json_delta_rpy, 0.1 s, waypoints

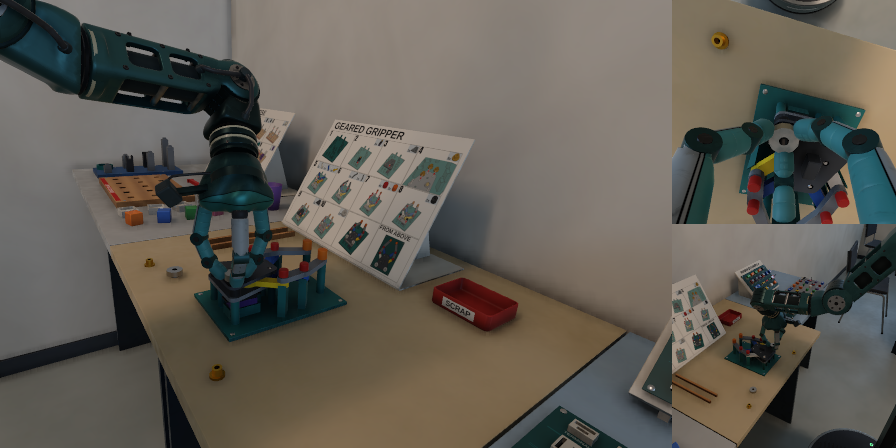R 488 -75 85, -2 0 -100, 46 89 0, 21, tips 0 -19 152, 16 9 152, -16 9 152. Base. Camera 203 -489 318, 73 61 -31, 66 -75 7

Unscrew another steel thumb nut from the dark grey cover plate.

{"arm": {"position": {"x": -0.6, "y": 0.2, "z": 0.0}, "rotation": {"roll": 0.4, "pitch": -0.8, "yaw": 39.0}, "grip": 0.04, "thumb": {"thumb_x": 0.0, "thumb_y": 16.3, "thumb_z": -7.6}, "index": {"index_x": -18.1, "index_y": -10.0, "index_z": -10.1}, "middle": {"middle_x": 18.2, "middle_y": -11.1, "middle_z": -10.2}}, "base": {"forward": -0.1, "left": 0.0, "turn_left": 0.0}}
